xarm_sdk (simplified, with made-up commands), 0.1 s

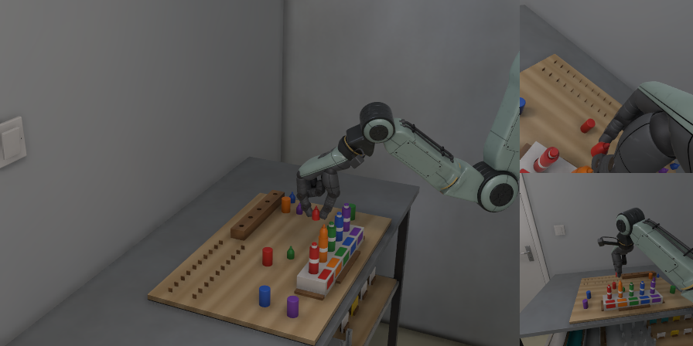R 457 333 186, 1 0 -100, 98 20 0, 4, tips 20 39 148, 21 71 150, 8 54 76, -14 51 67. Base. Camera -293 1582 899, 54 -74 -39, -81 -59 0
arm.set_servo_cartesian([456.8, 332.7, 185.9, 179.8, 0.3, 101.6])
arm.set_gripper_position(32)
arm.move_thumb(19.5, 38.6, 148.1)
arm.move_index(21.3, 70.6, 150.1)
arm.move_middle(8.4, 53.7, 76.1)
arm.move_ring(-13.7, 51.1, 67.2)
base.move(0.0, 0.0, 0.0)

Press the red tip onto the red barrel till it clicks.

arm.set_servo_cartesian([435.8, 364.9, 188.8, 180.1, 0.1, 101.7])
arm.set_gripper_position(0)
arm.move_thumb(20.5, 51.3, 144.6)
arm.move_index(22.9, 57.9, 145.9)
arm.move_middle(8.4, 53.7, 76.2)
arm.move_ring(-13.7, 51.2, 67.1)
base.move(-0.2, 0.0, 0.0)
